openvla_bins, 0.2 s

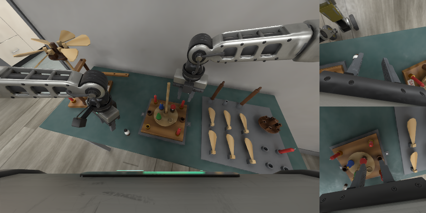R 108 -40 463, 0 54 84, 95 27 -17, 34. L -217 73 446, -19 64 74, -81 -53 25, 48. Base. Head 0 57. Camera 1335, 0 -55 -84

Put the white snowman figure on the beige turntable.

161 142 120 129 131 132 79 150 130 138 117 138 151 111 128 128 128 128 128
